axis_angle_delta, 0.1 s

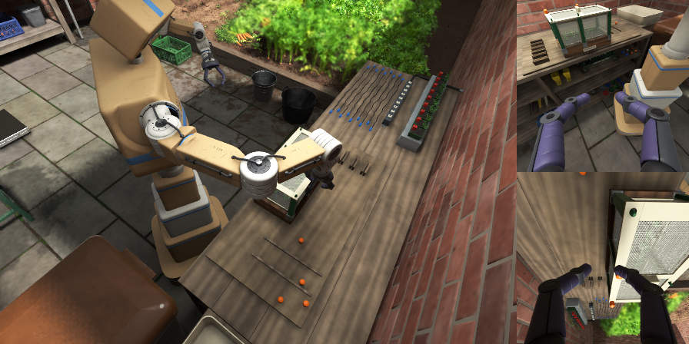R 487 -447 278, 29 22 -93, -48 88 6, 34, tips 0 -25 146, 0 25 147. L 370 340 239, 1 -86 -51, -100 -1 0, 38, tips 0 28 146, 0 -27 146. Base. Camera 11 -858 1073, 29 54 -79, 90 -42 4

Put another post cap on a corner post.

right position: -3.1 -4.4 -3.1; rotation: -0.68 -0.47 -0.56 0.5; gripper: 3.4; thumb: 0.0 0.0 0.0; index: 0.0 0.0 0.0
left position: 0.0 -0.1 0.0; rotation: 0.30 0.95 0.05 0.1; gripper: 3.9; index: 0.0 0.0 0.1
base: 0.0 0.0 0.0
